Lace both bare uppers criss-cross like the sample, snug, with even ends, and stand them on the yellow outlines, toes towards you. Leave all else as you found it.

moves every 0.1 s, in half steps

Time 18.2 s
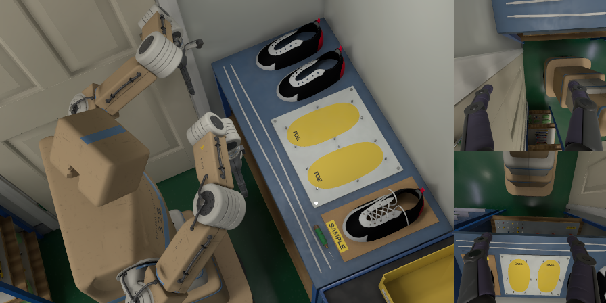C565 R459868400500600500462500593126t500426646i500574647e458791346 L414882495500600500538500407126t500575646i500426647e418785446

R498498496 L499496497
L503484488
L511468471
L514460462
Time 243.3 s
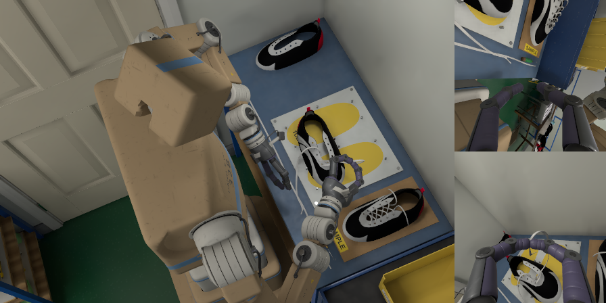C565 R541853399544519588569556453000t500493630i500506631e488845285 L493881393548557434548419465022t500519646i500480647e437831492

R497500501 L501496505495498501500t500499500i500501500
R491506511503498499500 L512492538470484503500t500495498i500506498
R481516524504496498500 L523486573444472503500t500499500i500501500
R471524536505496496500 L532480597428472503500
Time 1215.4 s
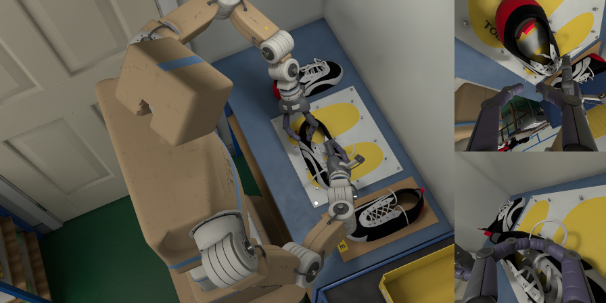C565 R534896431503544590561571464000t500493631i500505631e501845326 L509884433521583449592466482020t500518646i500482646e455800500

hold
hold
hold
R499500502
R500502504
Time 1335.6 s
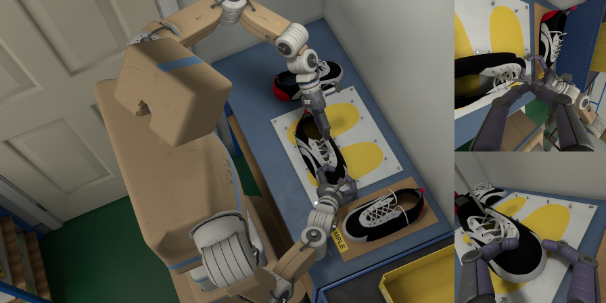C565 R537905412532545584585526454034t500474630i500525630e482853312 L525874430526574438529433432000t500505646i500495647e460800496

L499486495
L499488495
L498500499
hold
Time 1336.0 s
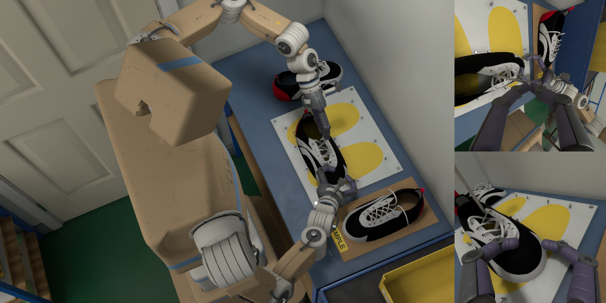C565 R537905412532545584585526454034t500474630i500525630e482853312 L525873429526574438529433432000t500505646i500495647e460800496

L497500501
hold
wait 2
L498500499
Rt500501500 L498504499
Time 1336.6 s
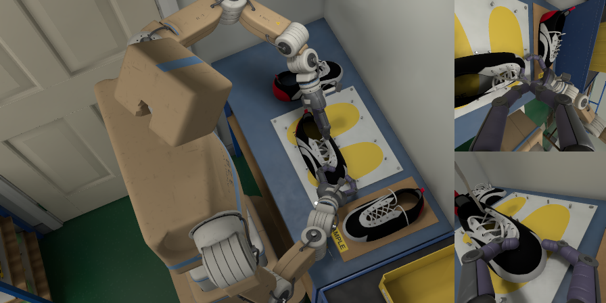C565 R537905412532545584585526454034t500474630i500525630e482853312 L525874429526574438529433432000t500505646i500495647e460800496

hold
hold
hold
R495490490
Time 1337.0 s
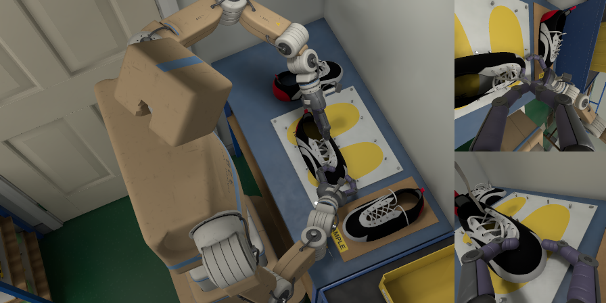C565 R537905412532545584585526454034t500474630i500525630e482853312 L525874429526574438529433432000t500505646i500495647e460800496

R488474481
R478452475504500493500
R468436471509496489500t500505500i500495500 L500500496498500499500
R461420464514492481500t500501499i500497499 L508510486491500495500
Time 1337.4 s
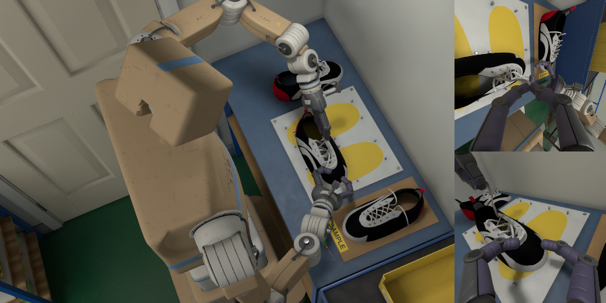C565 R532895407533541585587522456029t500478630i500523630e477853305 L525875429526573437528432432000t500505646i500495647e460800496

R455408463518490474500t500503500i500496500 L518522478482500491500
R449400461523488470500t500500499i500498499 L525532471478500489500
R450400463526488469500t500502500i500498500 L528538470478500489500
R452406464526488469500t500500499i500498500 L526546469478500489500
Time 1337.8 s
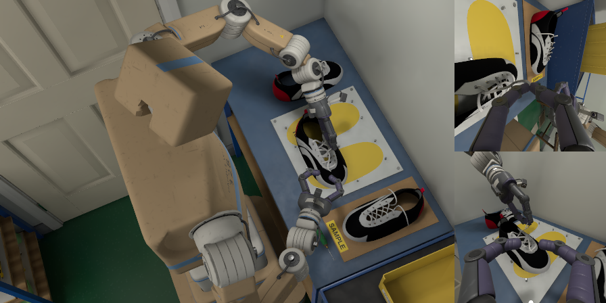C565 R522875400532521592593509465025t500479629i500520630e469851291 L531882423530561427523421444000t500505646i500495647e461809490

R458418469522488471500t500499501i500501501 L524548472482500491500
R469440478516492477500t500501500i500497500e494484464 L517540480487500494500
R480462487511496486500t500500501i500500501 L511526486493498496500t500476486i500535476
R489480495t500501500 L504512493497498498500t500484490i500525484
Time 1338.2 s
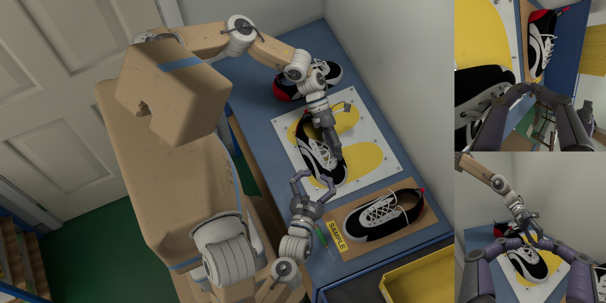C565 R516864396530508595595500470024t500479630i500519631e466847283 L534889419532554422521416451000t500505646i500495647e464817481

R494490499504498498500i500501500 Lt500502497i500503495
L497498501t500514500i500487499
Lt500515501i500484500
Lt500514501i500483501
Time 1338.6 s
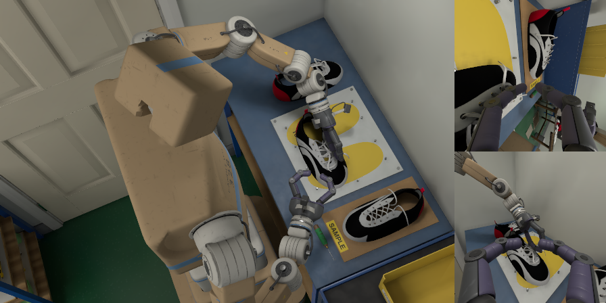C565 R516864396529507595596500471024t500479630i500520630e466847282 L535889419532553422521415451018t500519646i500484646e464818480

Lt500505500i500492501
Li500498500
Lt500498500
hold
L497496501i500501500
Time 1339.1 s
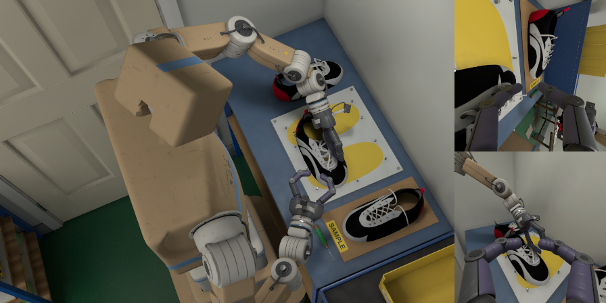C565 R516864396529507595596500471024t500479630i500520630e466847282 L535889419532553422521415451025t500521646i500479646e464818480

L497492501503500499500
L498486503504502500500
L494468513512502503500
L487452520521500508500
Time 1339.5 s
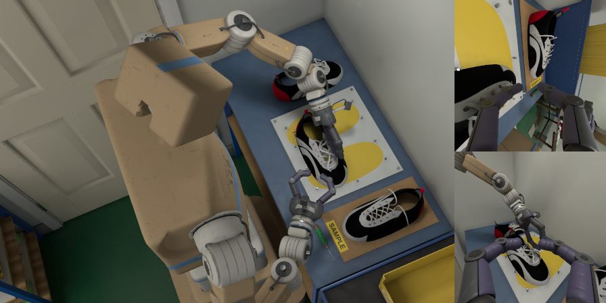C565 R516864396529507595596500471024t500479630i500520630e466847282 L534885421531558425521419446024t500520646i500480646e464815483

L477438530530494520500
L469434535533486530500
L465438537531482533500
L467450531524482529500
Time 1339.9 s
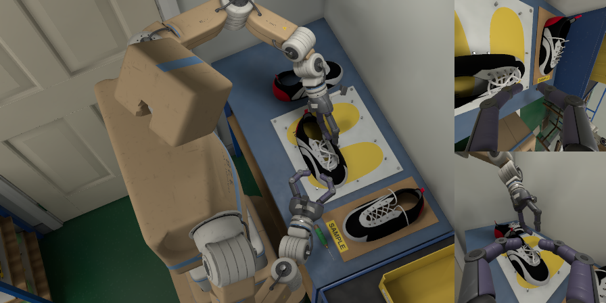C565 R516864396529507595596500471024t500479630i500520630e466847282 L528874428525578443541438433024t500520646i500480646e464801492

L479470520515488518500
L490488508506496509500
hold
hold
